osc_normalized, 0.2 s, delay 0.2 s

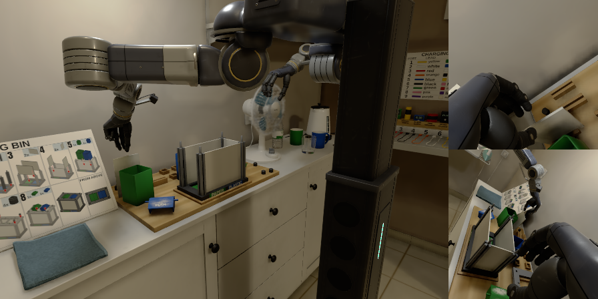R 340 -286 355, 10 29 -95, 30 90 31, 42, tips 15 18 124, 21 75 125, 4 75 125, -12 76 122, -28 78 110. L 603 257 200, 0 0 -100, -100 0 0, 23, tips 15 -28 124, 24 -66 125, 6 -65 125, -10 -41 66, -21 -39 59. Base. Camera -317 658 449, 69 -67 -27, -70 -71 -2

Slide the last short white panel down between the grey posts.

[0.000, 0.000, 0.000, 0.000, 0.000, 0.000, 0.12, 0.000, 0.000, 0.000, 0.000, 0.000, 0.000, 0.000, 0.000, 0.000, 0.000, 0.000, 0.000, 0.000, 0.000, 0.000, -0.004, -0.010, -0.134, 0.000, 0.000, 0.000, 0.54, 0.000, 0.000, 0.000, 0.000, 0.000, 0.000, 0.000, 0.000, 0.000, 0.000, 0.000, 0.000, 0.000, 0.000, 0.000, 0.000, 0.000, 0.000]
